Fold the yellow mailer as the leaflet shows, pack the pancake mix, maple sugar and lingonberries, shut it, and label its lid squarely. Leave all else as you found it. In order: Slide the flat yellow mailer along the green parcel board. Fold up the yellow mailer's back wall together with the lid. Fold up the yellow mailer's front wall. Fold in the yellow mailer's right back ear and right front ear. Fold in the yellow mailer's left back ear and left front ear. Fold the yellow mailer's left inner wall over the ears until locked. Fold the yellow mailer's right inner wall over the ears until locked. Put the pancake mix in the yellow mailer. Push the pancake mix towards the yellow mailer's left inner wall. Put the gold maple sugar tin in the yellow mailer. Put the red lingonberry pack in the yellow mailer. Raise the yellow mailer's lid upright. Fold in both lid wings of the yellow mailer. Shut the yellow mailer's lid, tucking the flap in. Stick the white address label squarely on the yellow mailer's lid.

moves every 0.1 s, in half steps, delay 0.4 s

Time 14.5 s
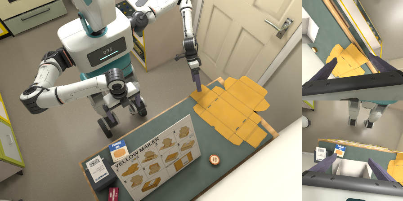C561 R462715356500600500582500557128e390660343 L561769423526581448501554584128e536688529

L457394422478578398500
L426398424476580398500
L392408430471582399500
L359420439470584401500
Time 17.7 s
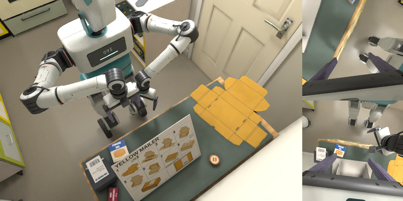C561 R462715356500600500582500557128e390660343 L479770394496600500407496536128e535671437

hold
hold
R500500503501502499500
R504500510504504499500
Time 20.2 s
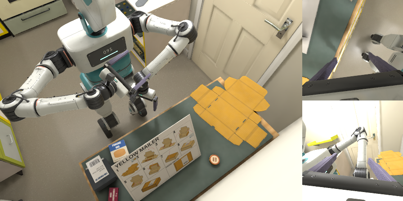C561 R480676397559518579563550441128e365669339 L480771394500600500408499539128e533669435

R542584383608562565500
R521612387607564563500
R497634397603566562500
R471650411598568560500e494504500
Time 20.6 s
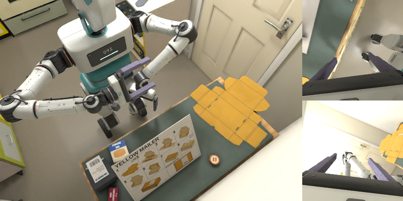C561 R496673378587500550505599491128e362670339 L480771394500600500408499539128e533669435

R447656429593570557500e494504500
R426658450586570556500e496498501
R410650468576570554500e499496501
R395638488567568554500e501496501
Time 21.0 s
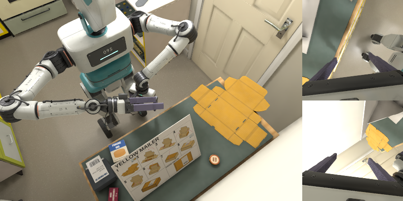C561 R501697354597521510478567571128e361671339 L480771394500600500408499539128e533669435

R387624502559566551500e501494501
R382608514552562550500
R384588524543558547500
R388570531536552546500
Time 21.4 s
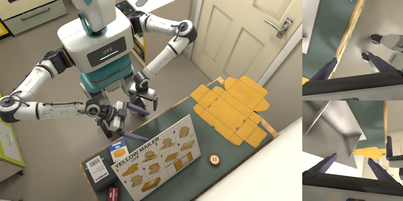C561 R488727343582556491505509599128e360672339 L480771394500600500408499539128e533669435

R396556532529546541500
R406542530522540537500
R421528527518532533500
R435518525512526527500
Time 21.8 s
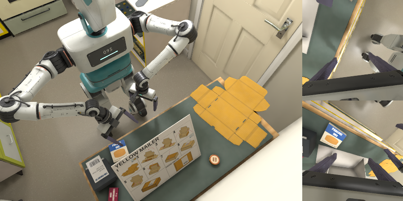C561 R460755345545589490559479578128e359672339 L480771394500600500408499539128e533669435

R452512519510520521500
R466508514507512516500
R482504507504506507500
hold
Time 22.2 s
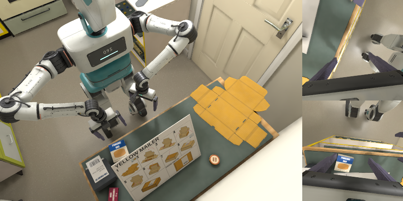C561 R439764352516599498585487551128e359672339 L480771394500600500408499539128e533669435

hold
hold
hold
R500500500 L500500500499500499467
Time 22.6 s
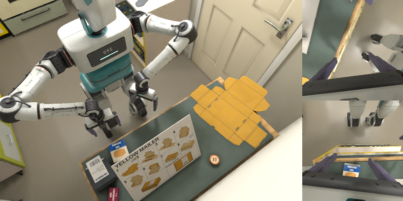C561 R431766355505600502591494541128e359672339 L480771394500600500408499539128e533669435

R500500500499500501500 L500500500499500499460
L500502500500500500460
R501500501 L500502500500500500460
L500500500500500500460
L500500500500500500460
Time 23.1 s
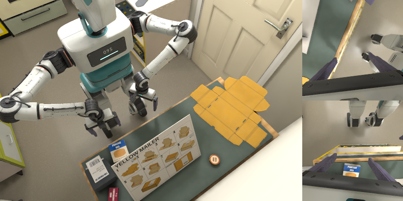C561 R431766355505600502591494541128e359672339 L480771394500600500408500539128e533669435

L500500500500500500460
L500500500500500500460
L500500500500500500460
L500500500500500500475
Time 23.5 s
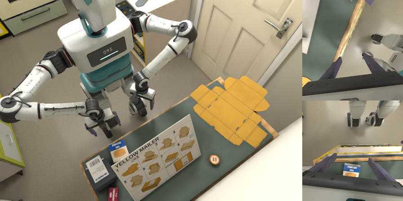C561 R431766355505600502591495541128e359672339 L480771394500600500408500539088e533669435

hold
hold
B500500502
B500500506
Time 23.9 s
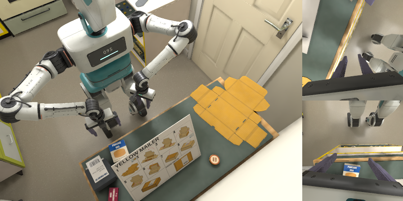C561 R431766355505600502591495541128e359672339 L480771394500600500408500539036e533669435

B500500513
B500500520
B500500527
B500500533
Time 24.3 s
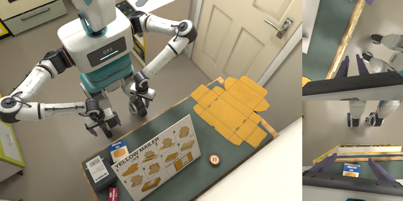C561 R432766355505600502591495542128e360672339 L480771394500600500408500539030e533669435

L501500502 B500500540
B500500546
R503500500 B500500551
B500500556
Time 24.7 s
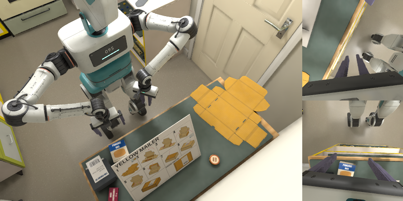C561 R438766356504600502588495548128e366672336 L484771399500600500405500533030e534669442

B500500561
B500500566
B500500570
B500500574
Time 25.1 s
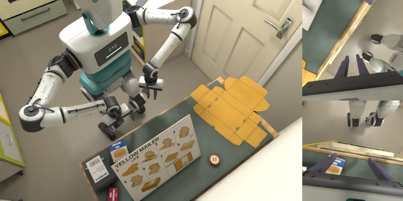C561 R453766360504600503580495560128e384672330 L492771409500600500402500519030e535669458

B500500577
B500500579
B500500581
L500500502 B500500582
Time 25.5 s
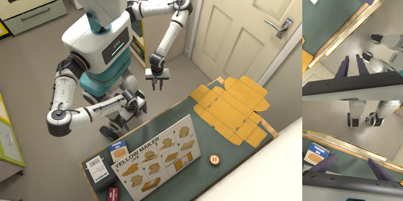C561 R472766370503600503566495575128e410672326 L501771425500600500400500498030e533669481

B500500583
B500500583
R500500500500500500500 B500500583
B500500582
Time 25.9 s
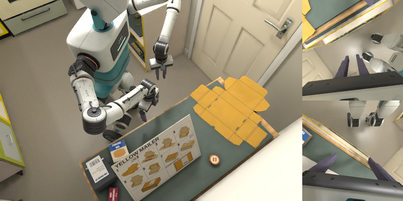C561 R492766385502600504546495589128e442672327 L506771446500600500404500474030e524669508

B500500580
B500500578
B500500575
B500500572
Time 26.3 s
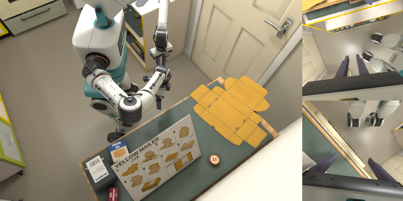C561 R508766406501600504522495598128e474672338 L506771469500600500413500450030e507669533

B500500569
B500500565
B500500560
L501500498 B500500554
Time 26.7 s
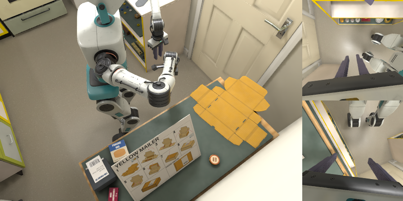C561 R517766429500600505498495600128e501672354 L500771489500600500428500431030e486669552

B500500549
B500500544
B500500538
B500500531
